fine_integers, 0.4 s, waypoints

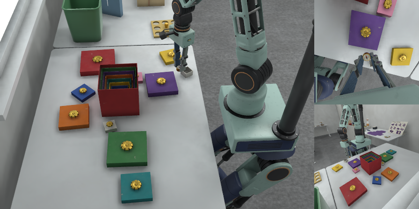R 237 -289 895, 0 1 -100, 52 -85 0, 26. Base. Camera 390 899 1857, -3 -70 -71, -100 5 0
23724,-28932,89476,-30187,-8506,-105,2648,0,0,0

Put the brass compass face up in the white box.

19827,-33399,87671,-30139,-8636,17,2277,6,-9,1
